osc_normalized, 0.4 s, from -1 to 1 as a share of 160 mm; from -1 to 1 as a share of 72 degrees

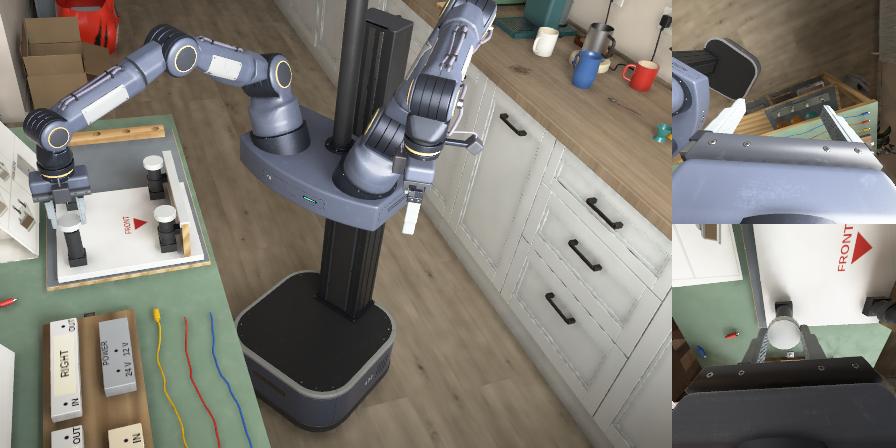R 664 -220 990, 0 0 -100, -86 52 0, 46. L 355 417 1196, 0 0 -100, 87 50 0, 110. Base. Camera 1200 806 1879, -65 -42 -63, -60 79 9

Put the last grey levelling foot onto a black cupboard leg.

[0.002, -0.001, 0.003, -0.002, 0.002, -0.499, 0.35, 0.000, 0.000, 0.000, 0.000, 0.000, 0.000, -1.00, 0.000, 0.000, 0.000]
